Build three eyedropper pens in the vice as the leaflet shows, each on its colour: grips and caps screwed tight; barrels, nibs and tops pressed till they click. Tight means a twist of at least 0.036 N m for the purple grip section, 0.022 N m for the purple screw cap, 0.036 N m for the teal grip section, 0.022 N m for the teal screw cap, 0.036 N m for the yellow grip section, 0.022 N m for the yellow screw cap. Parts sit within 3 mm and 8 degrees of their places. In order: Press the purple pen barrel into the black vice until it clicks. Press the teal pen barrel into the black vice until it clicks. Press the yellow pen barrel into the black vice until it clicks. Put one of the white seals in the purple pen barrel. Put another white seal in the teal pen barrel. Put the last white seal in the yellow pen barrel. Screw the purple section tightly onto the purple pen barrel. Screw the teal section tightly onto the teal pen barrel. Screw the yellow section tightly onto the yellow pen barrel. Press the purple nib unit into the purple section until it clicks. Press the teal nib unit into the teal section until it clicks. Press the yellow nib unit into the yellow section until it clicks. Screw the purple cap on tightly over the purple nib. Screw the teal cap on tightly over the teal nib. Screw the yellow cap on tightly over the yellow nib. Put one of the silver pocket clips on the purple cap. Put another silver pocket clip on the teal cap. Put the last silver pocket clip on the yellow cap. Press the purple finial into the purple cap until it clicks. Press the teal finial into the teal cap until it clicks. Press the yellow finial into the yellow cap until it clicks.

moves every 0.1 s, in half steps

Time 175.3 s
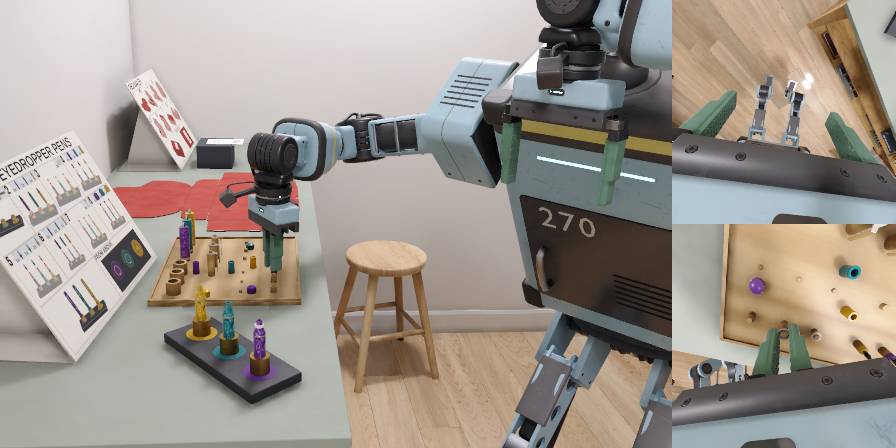C519 R474622545499600501445498584013e517574609 L566554441500600501429500571110e623513390

R491442429
R486450405
R485462395
R485468391e433380412
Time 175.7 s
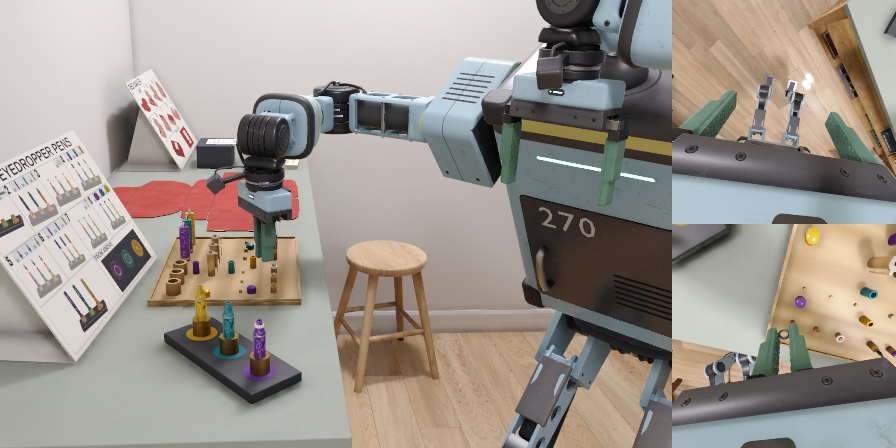C519 R471611526499600502445498583013e501552596 L566554441500600501429500571110e623513390

R484472389
R484474387
R482472387
R482474387
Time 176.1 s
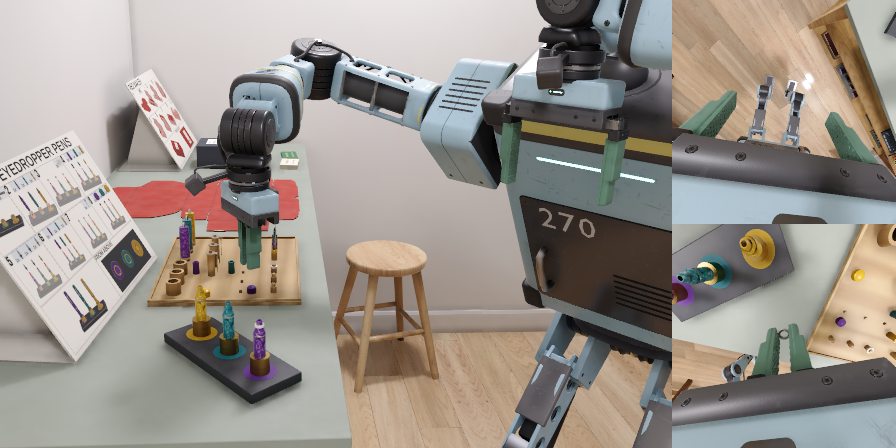C519 R468605501499600501445498583013e491532572 L566554441500600501429500571110e623513390

R482476387
R485488391e485482395
R486504403
R490522439498500500500
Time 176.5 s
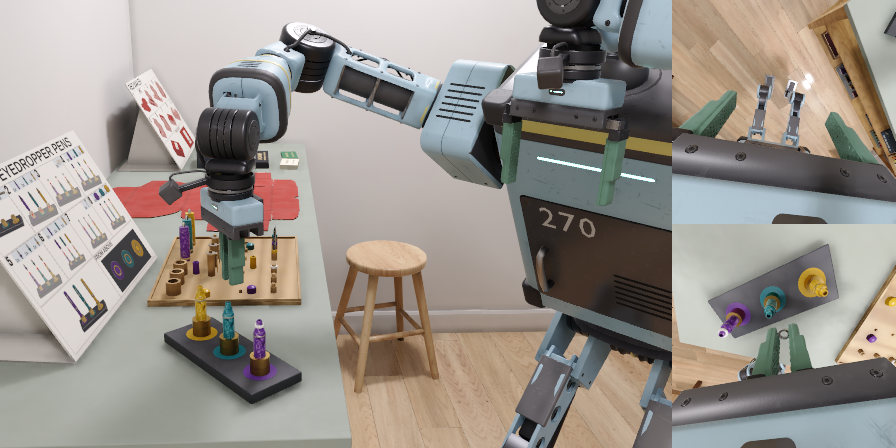C519 R465602477499600501444499583013e488527548 L566554441500600501429500571110e623513390

R495530472
R497522492
hold
hold
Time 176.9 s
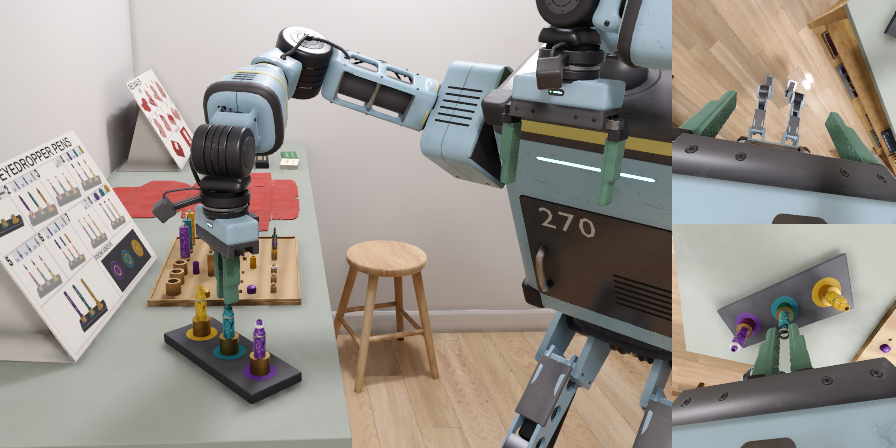C519 R464606474499600500444499583013e487528544 L566554441500600501429500571110e623513390

hold
R498502500
R498506502
R500510502
R500510500
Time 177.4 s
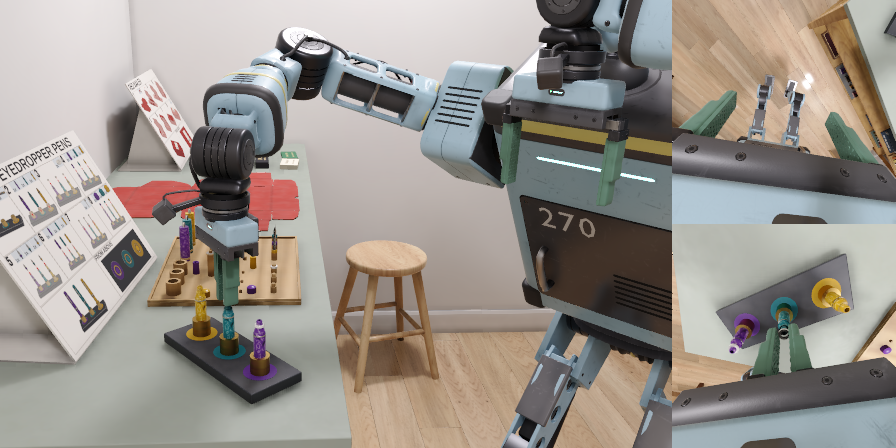C519 R464608474499600500444499583013e487529544 L566554441500600501429500571110e623513390

R500506500
hold
hold
R500506500
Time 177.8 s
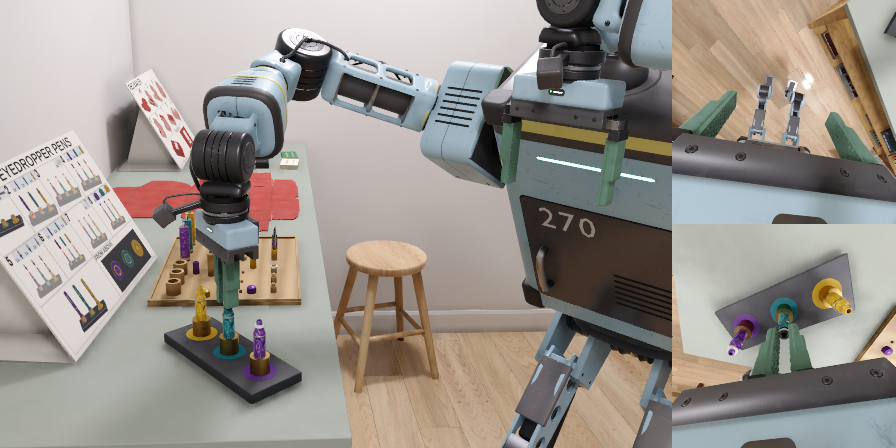C519 R464608474499600500444499583013e487529544 L566554441500600501429500571110e623513390

R500512500
hold
R500502500500500500510
hold
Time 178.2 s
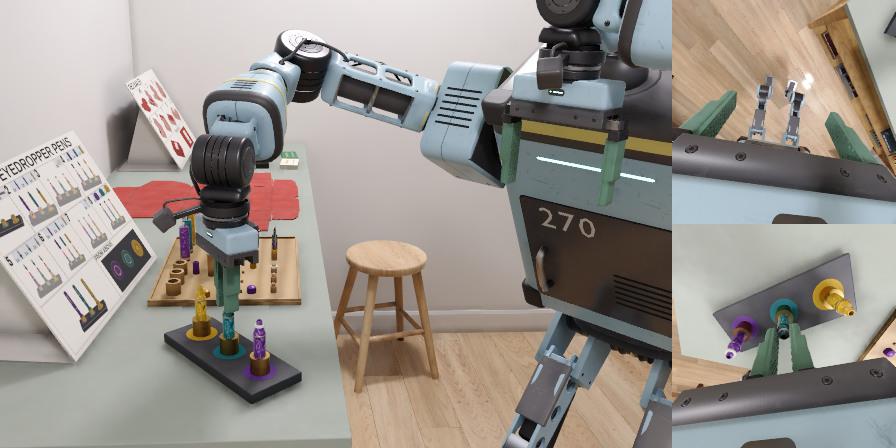C519 R464610474499600500444499583022e486530544 L566554441500600501429500571110e623513390

hold
hold
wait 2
R500480500
R501460506
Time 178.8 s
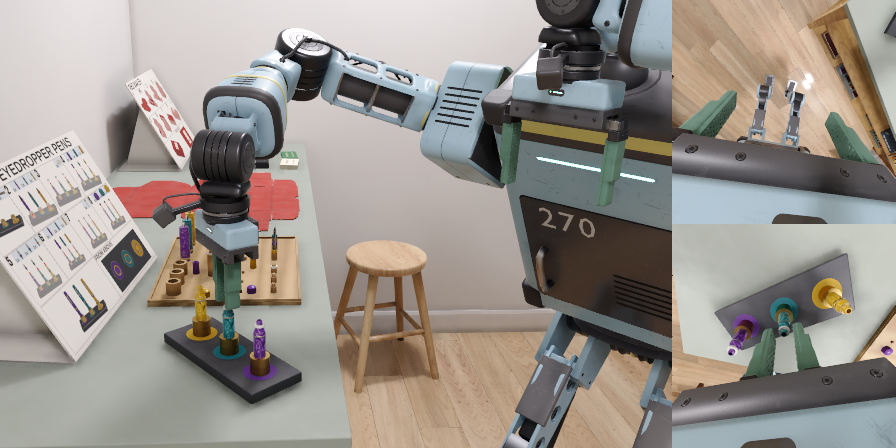C519 R464607474499600500444499583023e487529544 L566554441500600501429500571110e623513390

R504458532
R508468564500502500500
R511488591500504500500
R513504607500504498500
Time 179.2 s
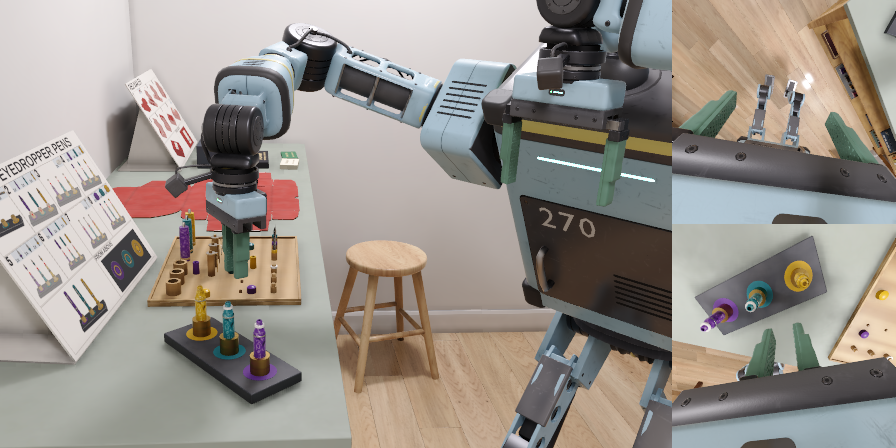C519 R466602490498600500446499584023e489527558 L566554441500600501429500571110e623513390

R514514613502504498500
R514518613502506500500
R514522613
R514522613500504500500
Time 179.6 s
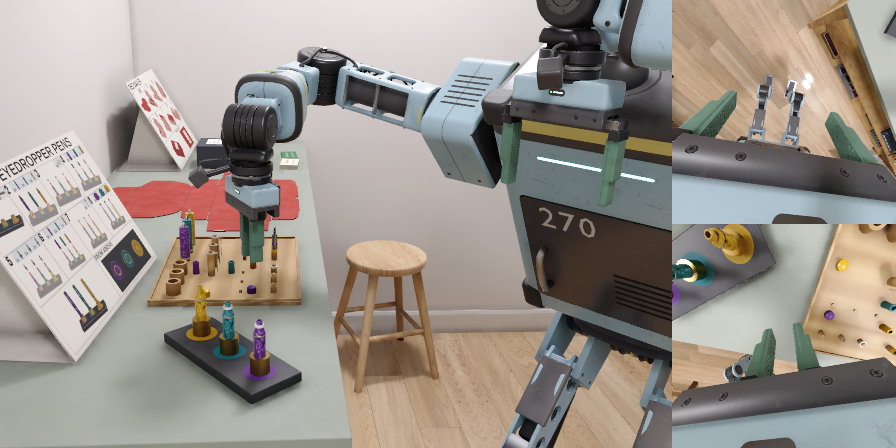C519 R469606515499600500449499586023e495538584 L566554441500600501429499571110e623513390

R512522613500506500500
R512522613502506500500e563630587
R512524613502504500500
R512526613502506500500
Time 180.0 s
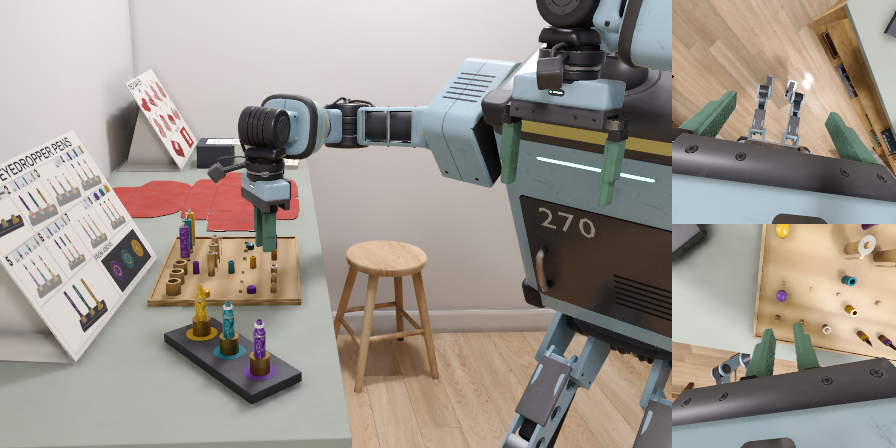C519 R471610540499600499453500588023e509565604 L566554441500600501429500571110e623513390

R511534605
R510544594504504500500e573548539
R504546562e550514530
R502540530
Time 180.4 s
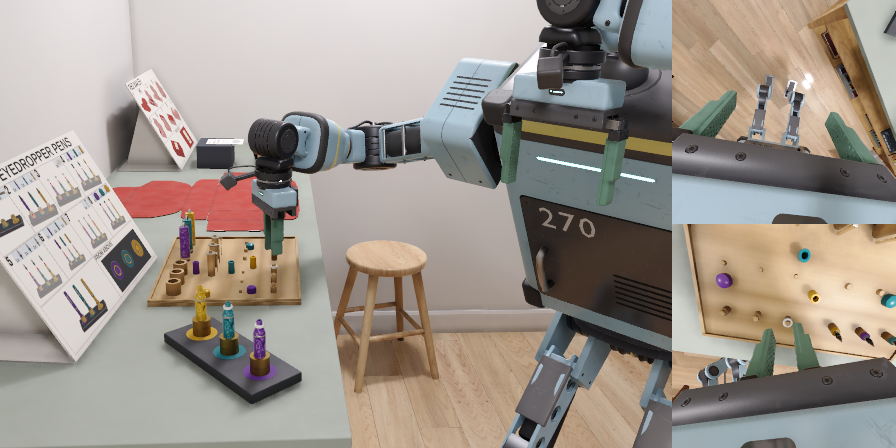C519 R473619556499600501455499589023e524579612 L566554441500600501429500571110e623513390

R499524510
hold
hold
R500500500
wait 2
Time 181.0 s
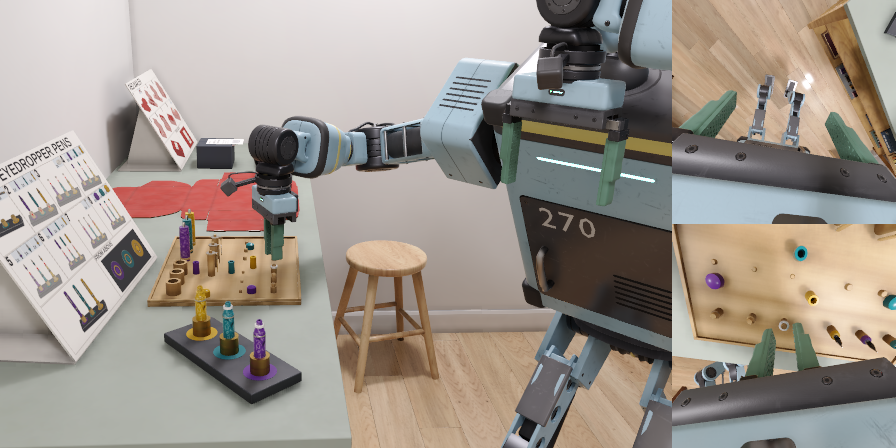C519 R473621557499600501455498589023e526580612 L566554441500600501429500571110e623513390

R500516500
R500530500
R500528502
R500518500
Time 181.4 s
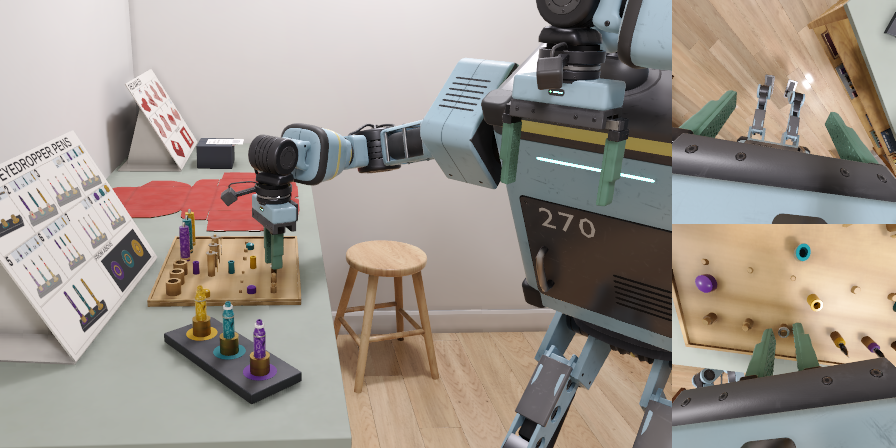C519 R473627557499600501455498589023e526580612 L566554441500600501429500571110e623513390

R500508500
hold
hold
R500500500500500500487
hold
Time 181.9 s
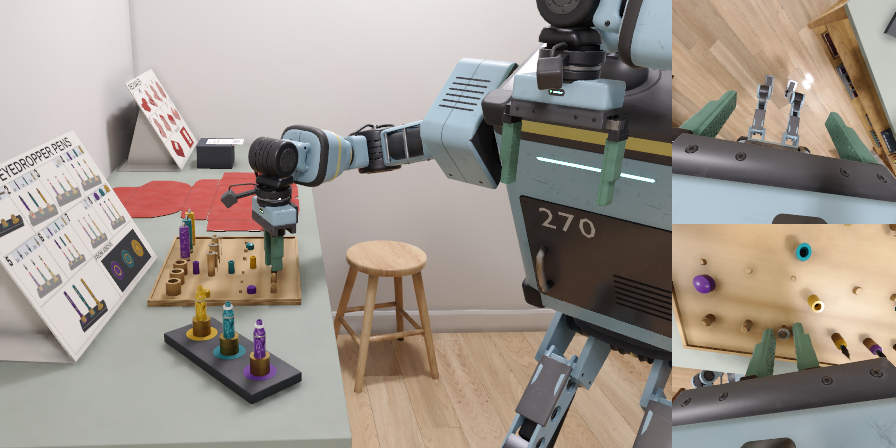C519 R473627557499600501455498589020e526581612 L566554441500600501429500571110e623513390

hold
hold
hold
R500500500500500500497
R500500500500500500497
R500500500500500500506
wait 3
R500496500
R500488500
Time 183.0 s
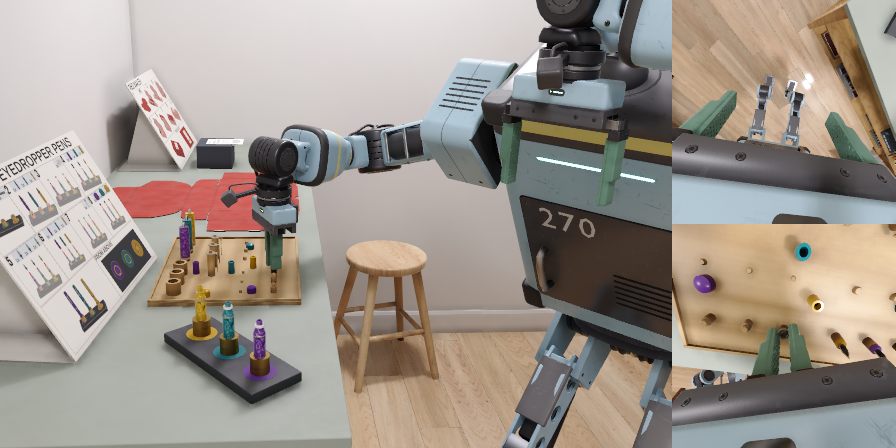C519 R473627557499600501455498589013e526581612 L566554441500600501429500571110e623513390

R500472498
R497458490
R487446463
R478444432
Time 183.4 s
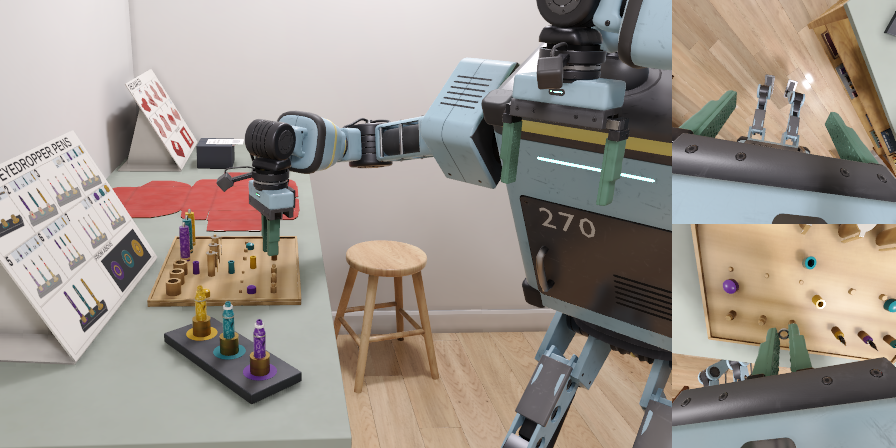C519 R471617551499600501455498589013e522578611 L566554441500600501429500571110e623513390

R471452409
R467460397
R467466393
R467470393
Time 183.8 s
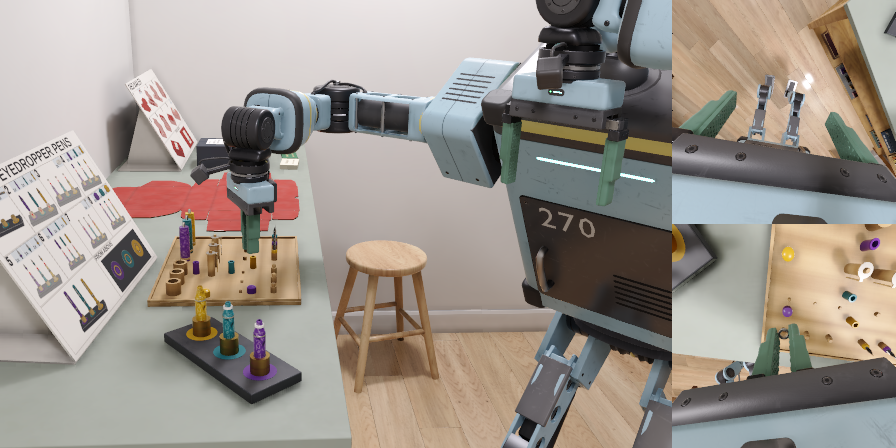C519 R464608529499600502455498589013e503556598 L566554441500600501429500571110e623513390

R465472394e440392407
R465474394
R464476390
R462476390
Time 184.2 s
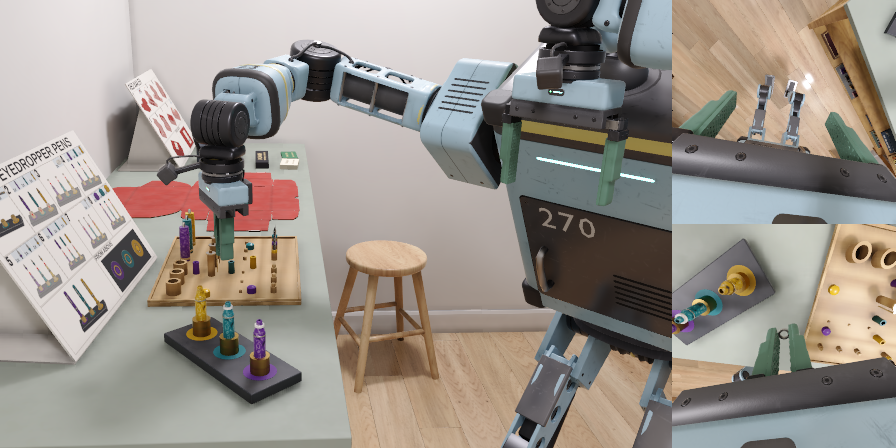C519 R457602505499600501455498589013e492534576 L566554441500600501429500571110e623513390

R465488396
R470504407496500500500
R481522440
R489530473
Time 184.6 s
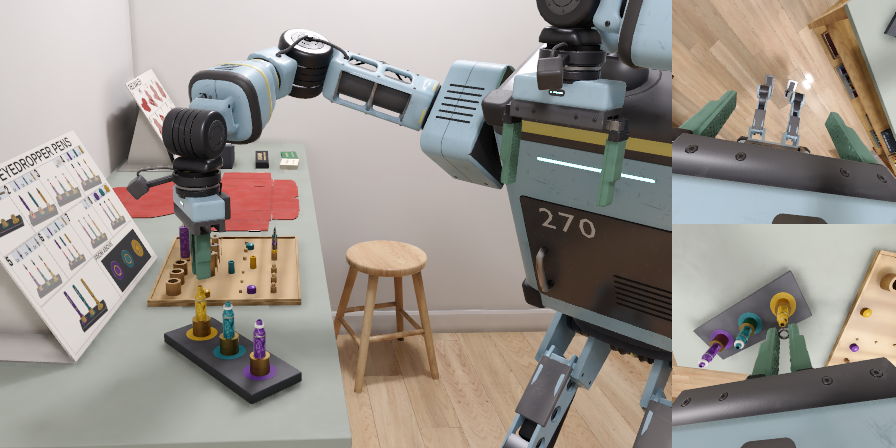C519 R451604488499600500455499589013e487529555 L566554440500600501429500571110e623513390

R495522493
hold
hold
hold
R498504502502500502500
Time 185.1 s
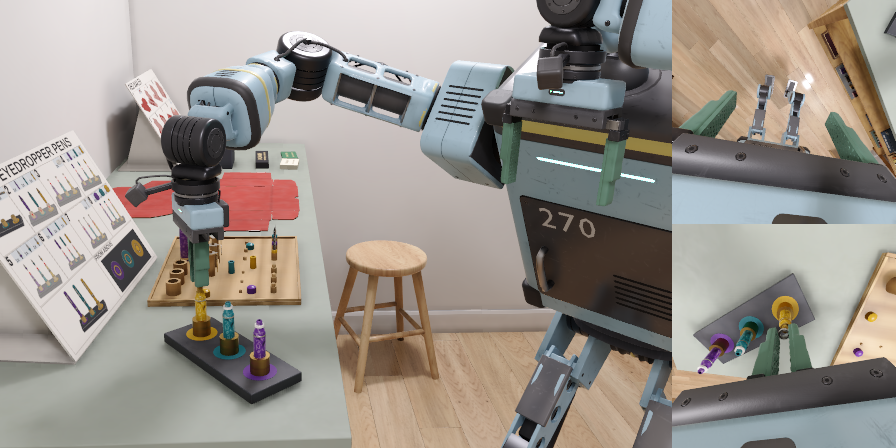C519 R451606488499600500454500589013e487531554 L566554441500600501429500571110e623513390

R498508502
R500510500
R500510500
hold
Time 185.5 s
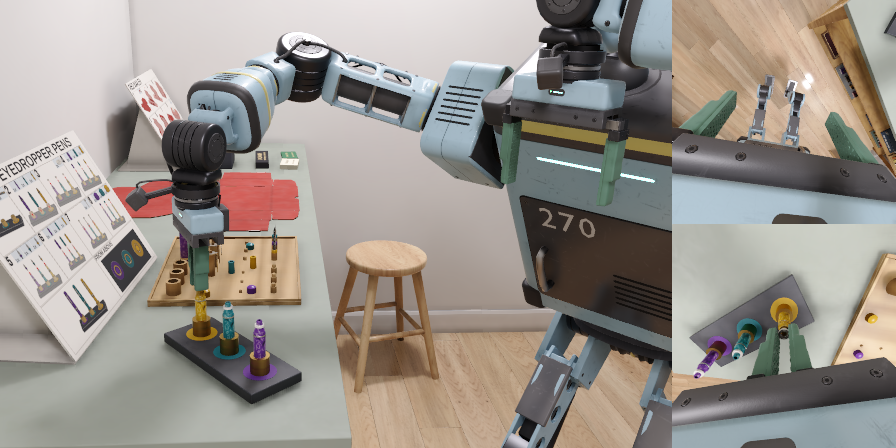C519 R451608488498600501454499589013e487531553 L566554441500600501429500571110e623513390

R500502500
hold
hold
R500506500
R500512502
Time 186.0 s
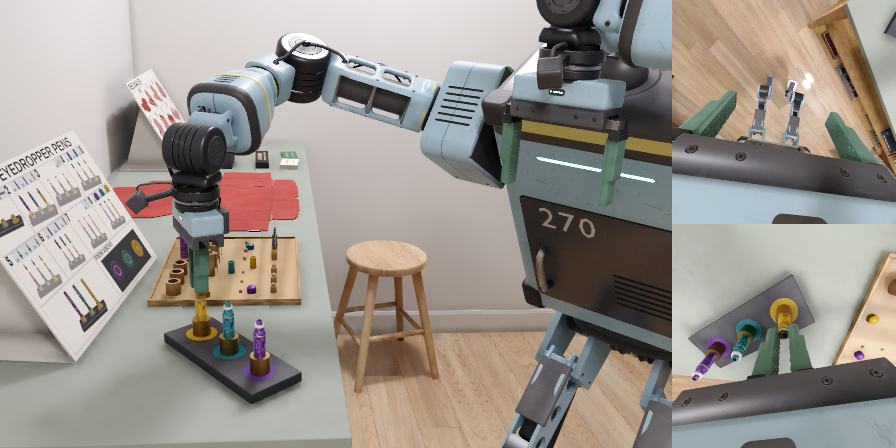C519 R451609488498600501454499589013e487531553 L566554441500600501429500571110e623513390

R500510502
R500502500500500498510
hold
hold
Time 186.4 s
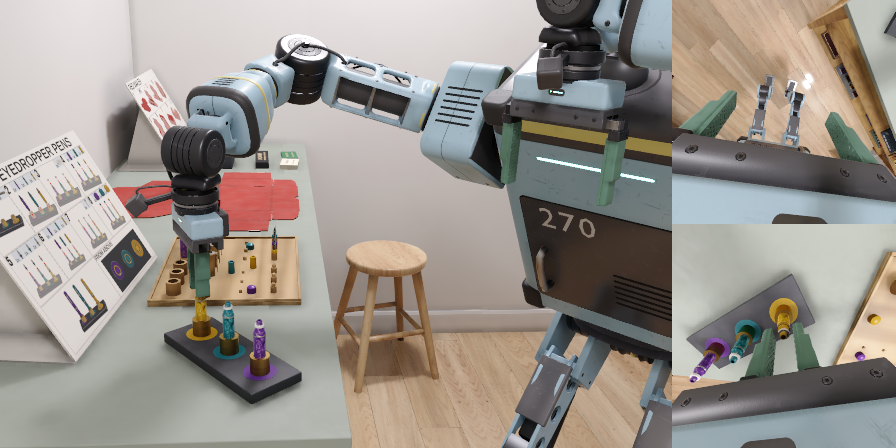C519 R451610488499600501454499589023e486532553 L566554441500600501429500571110e623513390

hold
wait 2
R500478500
R499458506500496500500
R494456533500474502500
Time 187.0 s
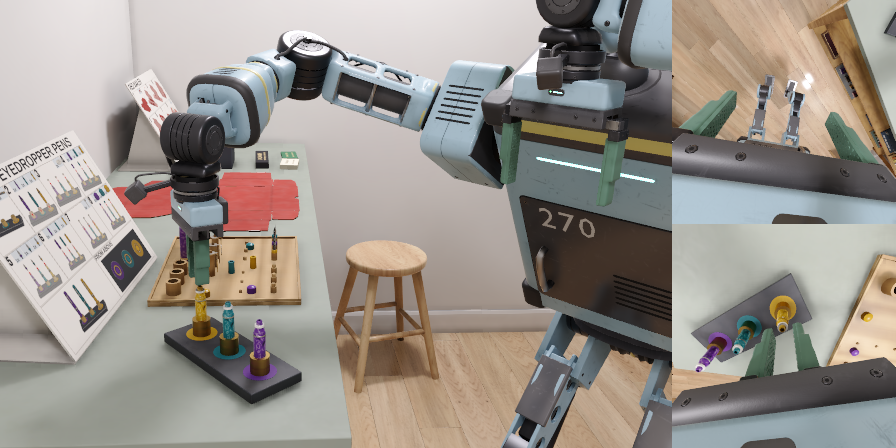C519 R451604489499600501451499587023e487530554 L566554440500600501429500571110e623513390

R487468562500450502500
R483484577500426500500
R482498579500410500500
R482506579500402500500e512534567
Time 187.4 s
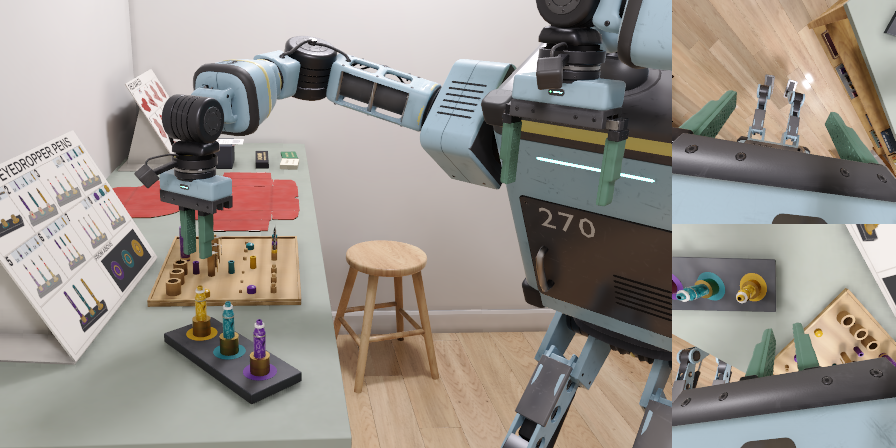C519 R447601506498600500411499546023e489533568 L566554441500600501429500571110e623513390

R481510577500402502500e514534561
R481512577502402502500e515534555
R483510577502402502500
R483512577500402500500
